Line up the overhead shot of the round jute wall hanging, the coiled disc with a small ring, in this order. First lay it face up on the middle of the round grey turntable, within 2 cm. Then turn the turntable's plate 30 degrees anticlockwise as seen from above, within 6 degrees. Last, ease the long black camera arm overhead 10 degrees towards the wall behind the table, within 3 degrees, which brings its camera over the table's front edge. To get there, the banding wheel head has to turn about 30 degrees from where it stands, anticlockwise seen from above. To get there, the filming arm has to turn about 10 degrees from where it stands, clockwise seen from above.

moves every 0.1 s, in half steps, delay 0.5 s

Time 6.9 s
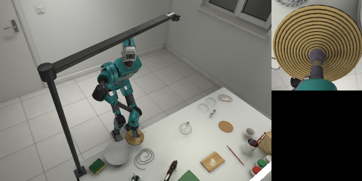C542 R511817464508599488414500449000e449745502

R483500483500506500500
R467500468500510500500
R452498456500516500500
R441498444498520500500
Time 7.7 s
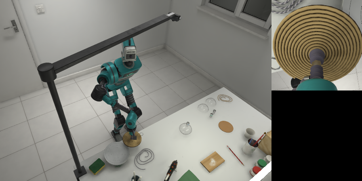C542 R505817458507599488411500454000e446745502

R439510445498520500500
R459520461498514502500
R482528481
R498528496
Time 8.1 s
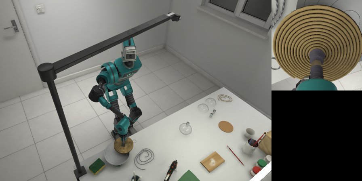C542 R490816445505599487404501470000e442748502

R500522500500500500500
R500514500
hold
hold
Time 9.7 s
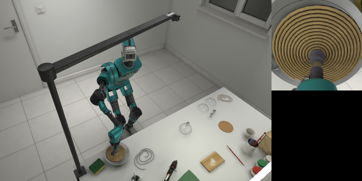C542 R478823434502599486402500483040e444755501

R505490544468510497500e439490519
R505496544466508499500e449502516
R505498544466508497500
R505500544464510497500
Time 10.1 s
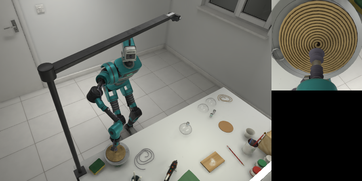C542 R478817437502597477401498485040e438750502

R505502542464510497500
R505506542466510497500
R503510540466510497500
R503524532468510499500
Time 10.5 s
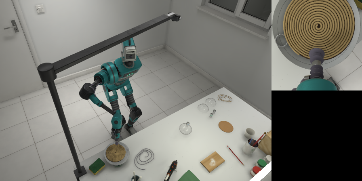C542 R480814447501588453400497492040e425747507

R502534526472508498500
R503534518480504498500
R503528512488502499500
R500516504494502498500
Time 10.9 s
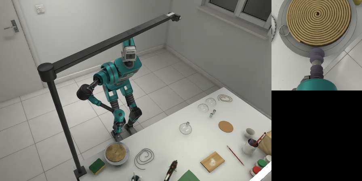C542 R481815457498573431400498501040e420750508

R500504500
hold
hold
R499506492
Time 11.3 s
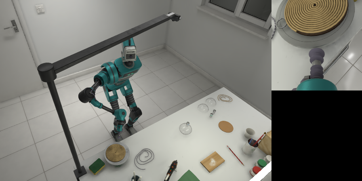C542 R482822462495559419400500506040e423756506

R499512484
R500514480
R500514478
R500514480
R501512484
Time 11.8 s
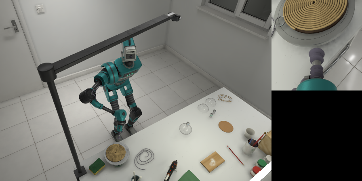C542 R482823462495557418400501507040e424757506

R499506492500496500500
R494502496500492502500e484506505
R490502497500488500500
R488502497500482500500
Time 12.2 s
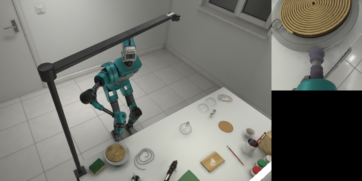C542 R481826458495557418400501507040e426758505

R482502497500478500500
R480500496500476500500
R479502494500472500500
R479502494500470500500
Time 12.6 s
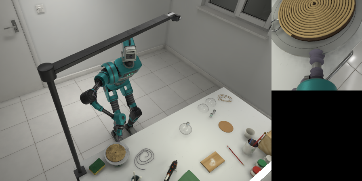C542 R481827456497557418400500504040e425759505

R479502494500472500500
R481502491500474500500
R483502491500476500500
R485502493500480500500
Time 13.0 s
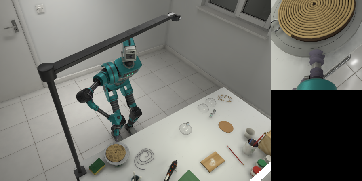C542 R478827456510557419401500488040e417759509

R490502495500484500500
R492500497500490500500
R492492505
R493480513500498500500
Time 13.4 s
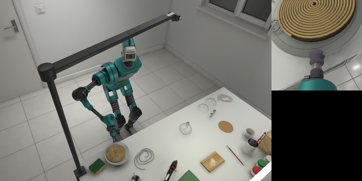C542 R473827455527557422405500468040e408761514

R493456513
R493436511
R496420506
R500410502
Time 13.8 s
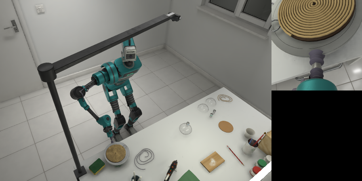C542 R471827454536557426410500457040e403762518

R500416502
R500428502
R500448500
R500466500
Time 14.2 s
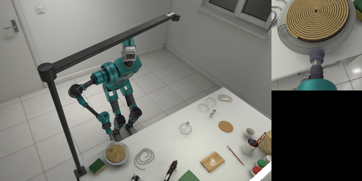C542 R469818457536557426410500456040e397762524

R500482498
hold
R500500500
hold
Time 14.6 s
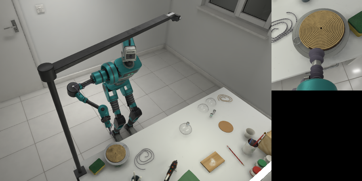C542 R469800457537557427410500456040e392765529

R500498500
R500484502498500498500
R498466506494498494500
R497442508489496493500
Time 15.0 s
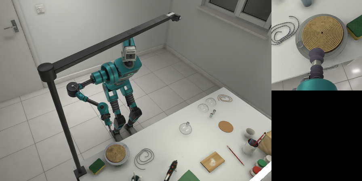C542 R469795457536557426410500456040e392765530

R497422510487496491500e487514517
R495408512485494487500e487512519
R495400514483494485500e489512517
R495394514483494485500e497514508
R495394514483494487500e500508502
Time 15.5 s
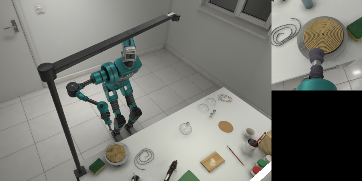C542 R469792458538555425411501455040e391766531

R495396516483494487500e500498500
R495396516483494485500
R495394514481494485500
R495396514481494485500
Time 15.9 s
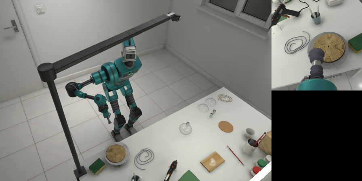C542 R468772461545542422413503451040e389770535

R495396514483494485500
R495394514483494485500
R495396514483494487500
R495396514483494485500
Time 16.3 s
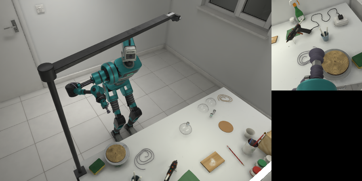C542 R467749464553527419416505447040e389770535

R495394516481494485500
R495396516481494485500
R495396514483494485500
R495396514483494485500
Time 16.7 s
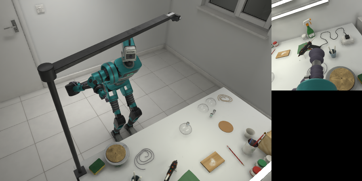C542 R466725467558510419419506442040e390766533

R495394516481494485500
R495394516481494485500
R495396514483494487500
R493398515483494485500e522452494
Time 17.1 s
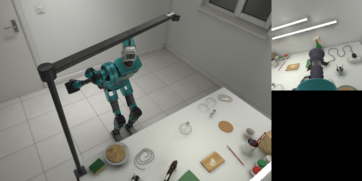C542 R465702471562492422422506437040e392757530

R493396517481494485500e524454494
R495396514481494485500e526448498
R495396514483494485500e528446500
R495398514483494485500
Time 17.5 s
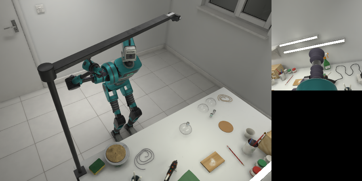C542 R464678474564476427426505433040e394746529

R495406512483496487500
R495420512485496489500
R497440508489496491500
R498460504493498492500
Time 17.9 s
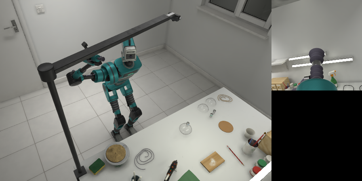C542 R463655478564460435430503429040e400735528

R498480502
hold
hold
hold
